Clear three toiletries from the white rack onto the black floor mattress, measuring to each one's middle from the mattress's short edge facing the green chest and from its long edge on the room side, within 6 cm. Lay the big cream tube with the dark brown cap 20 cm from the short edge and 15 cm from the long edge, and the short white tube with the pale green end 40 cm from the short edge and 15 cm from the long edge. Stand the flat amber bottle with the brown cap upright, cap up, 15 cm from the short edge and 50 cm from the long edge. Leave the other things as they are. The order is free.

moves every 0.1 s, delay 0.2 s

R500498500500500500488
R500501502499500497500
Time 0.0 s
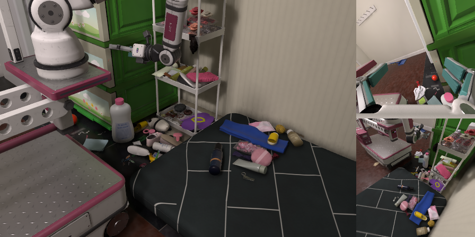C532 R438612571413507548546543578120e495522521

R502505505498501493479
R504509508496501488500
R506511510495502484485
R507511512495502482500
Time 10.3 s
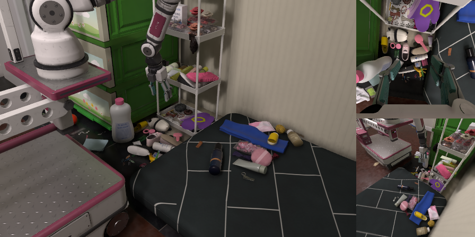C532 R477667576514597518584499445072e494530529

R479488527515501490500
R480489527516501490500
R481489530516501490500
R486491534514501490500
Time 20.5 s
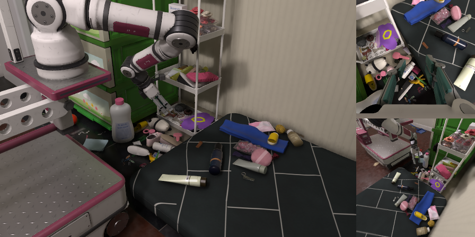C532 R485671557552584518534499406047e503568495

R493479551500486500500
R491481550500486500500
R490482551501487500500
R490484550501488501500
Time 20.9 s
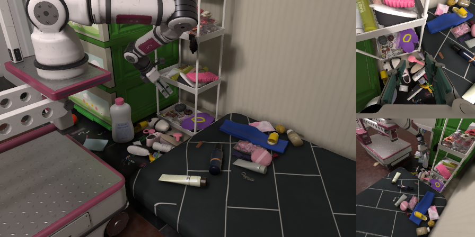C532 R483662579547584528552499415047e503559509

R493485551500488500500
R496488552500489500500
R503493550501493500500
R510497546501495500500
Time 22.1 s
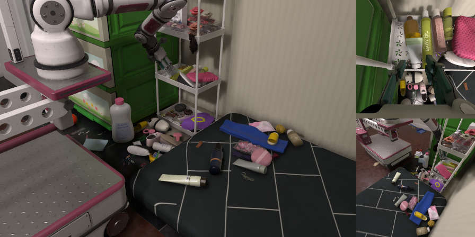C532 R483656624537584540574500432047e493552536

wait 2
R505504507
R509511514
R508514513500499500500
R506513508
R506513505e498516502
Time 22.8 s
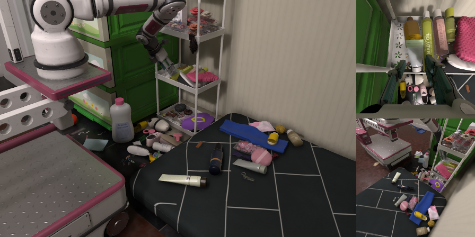C532 R485659627537584540574500432047e492554538

R504512504
R504511502
R503509501
R503504500
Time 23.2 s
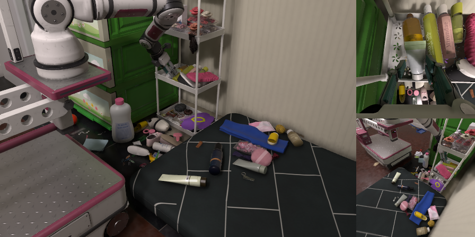C532 R488665630537584540574500433047e491560540

hold
R500499500500500500460
R500499500500500500460
R500499500500500500460
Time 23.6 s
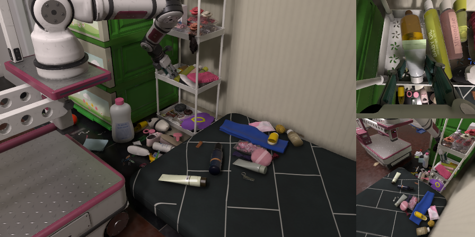C532 R488668631537584540574500433047e491562540

hold
hold
hold
hold
R499500500501500500490
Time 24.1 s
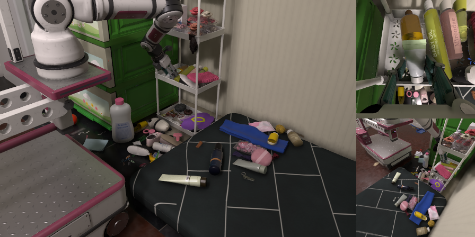C532 R489668631537584539574499433046e491562541

R499500500501500500490
R499500500500500501490
R499500500500500501490
hold
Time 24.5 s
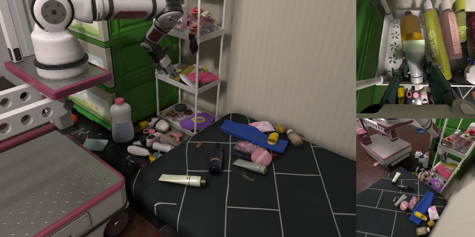C532 R489668631537584540574499433035e491562540

hold
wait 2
R499487500
R499475500
R497469495
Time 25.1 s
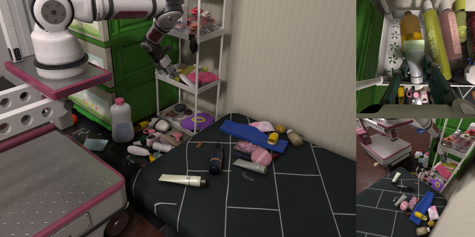C532 R489668631537584540574499432034e491562540

R492474487500501500500
R483482474500502500500
R476489461499503501500
R474494455499503501500
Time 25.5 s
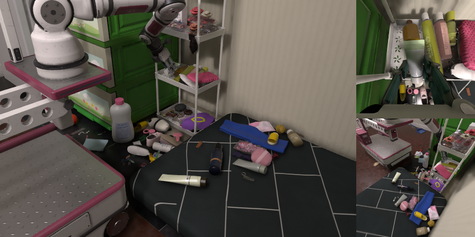C532 R487658628537584540574500432034e493554538

R477496453499504501500e511501478
R488501451498506502500
R501505449497508504500
R515509451497509505500
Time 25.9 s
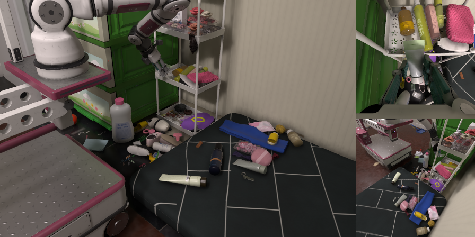C532 R477654609538585538570500429034e497551529

R525511452496509506500
R529513454496509506500
R529513456496509506500
R529512456496509506500e505499462
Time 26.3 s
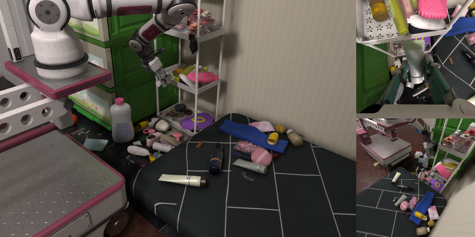C532 R482658588536589529561501421034e502550513

R529512456496509506500
R527513455497509505500
R526513455497509504500
R525514454497508504500
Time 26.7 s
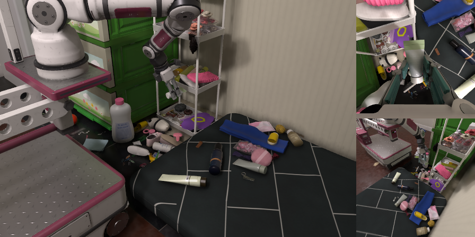C532 R495665569531593519549502413034e504549497

R523514454498508503500
R521514453498508502500
R520514453498507502500e496506467
R519515453499507502500e495506467
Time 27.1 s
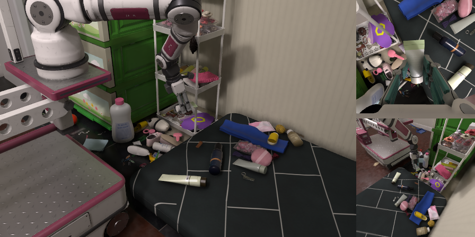C532 R506672549527596512537501407034e504549483

R518516451499507501500e494505468
R516516452499507500500
R515516451499507500500
R513516451500506500500
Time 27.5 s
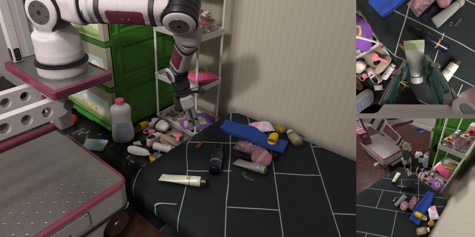C532 R515679529525596507527500404034e502551469

R513517450500506499500
R512517451500506499500
R512517451500506499500
R513516451500506499500
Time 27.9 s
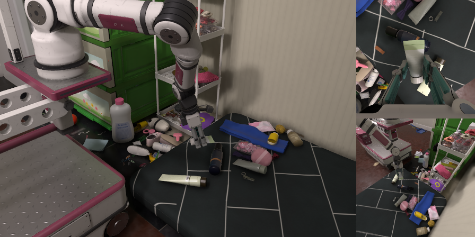C532 R521687507526596505518500402034e498555455

R513517450500506499500
R512517449500506499500
R512516452500506499500
R512516452499506499500
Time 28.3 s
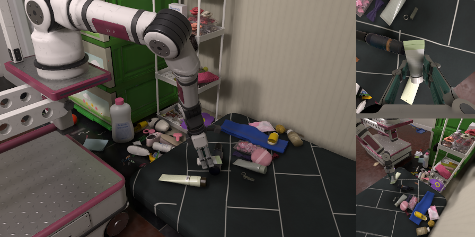C532 R527696486527596502509500400034e493559445

R512516452499506499500
R510518458500505499500
R509519465500504499500
R506520477500503499500
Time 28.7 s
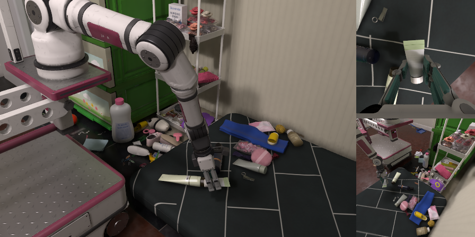C532 R533704465528596500499500400034e489565439

R503518488
R501517495499501500500
R500516498499501500528
R500508500
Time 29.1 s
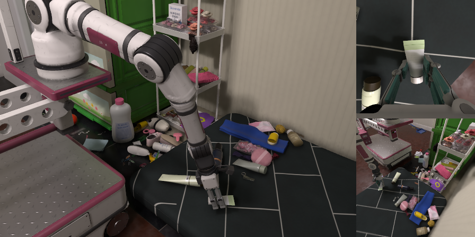C532 R535713454529596499495500400034e487573439

hold
hold
R500498500
hold
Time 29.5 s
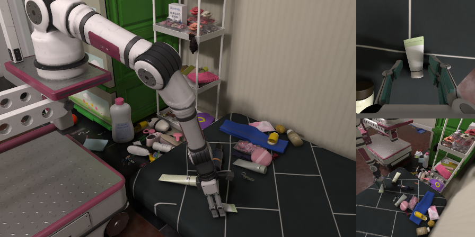C532 R536718454529596498494500400062e487578441

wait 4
R499498501
hold
hold
hold
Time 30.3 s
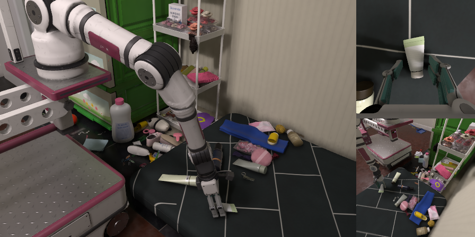C532 R536718454529596498494499400062e487578441

R498483502501499500500
R494469505501499499500
R490461515501497498500
R485461528501495498500
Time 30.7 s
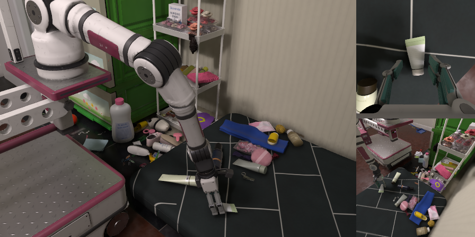C532 R535714454529596499495500400062e487576439

R483465539501494497500
R482472546502493496500
R482476548503492496500
R481475549503492495500
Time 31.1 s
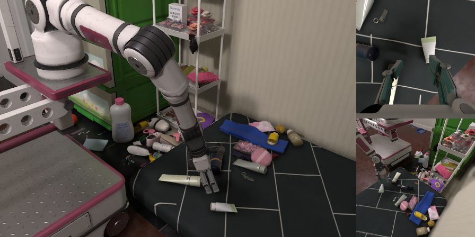C532 R528699468533594502503502400062e483565431

R481476548502491495500
R481476548502492496500
R482476549502492496500
R482477548502492496500
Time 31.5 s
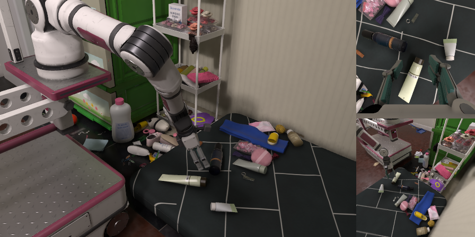C532 R520689488538592510515504401062e481564428

R481476549503492496500
R481476549503492496500
R482478549502491496500
R482479549502491495500
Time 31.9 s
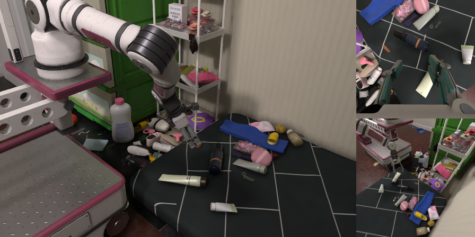C532 R512679509542589517527506404062e485565433

R483480551503491495500
R484481550503492496500
R484482552503491496500
R485482553502491495500e514512535
